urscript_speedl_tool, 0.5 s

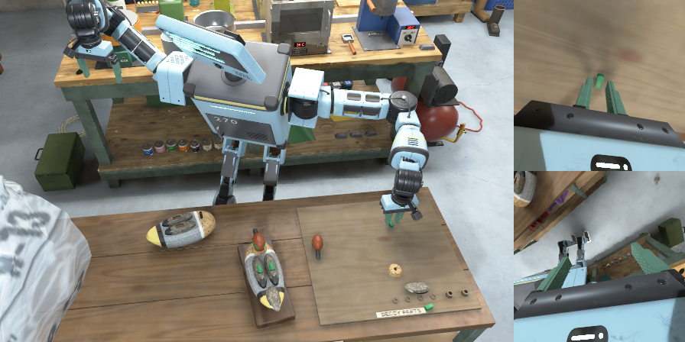R -518 777 1139, 0 100 0, -96 0 27, 110. L 457 1183 840, 0 100 0, -99 0 -12, 24. Base. Camera 1221, -1 74 67, 100 1 0

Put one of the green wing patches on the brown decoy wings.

speedl(in_tool([0.000, 0.000, 0.000, 0.00, 0.00, 0.00]), a=5) # right
rq_move(0) # right
speedl(in_tool([0.000, 0.000, 0.020, 0.01, 0.00, 0.01]), a=5) # left
rq_move(199) # left
set_base([0.000, 0.000, 0.000])
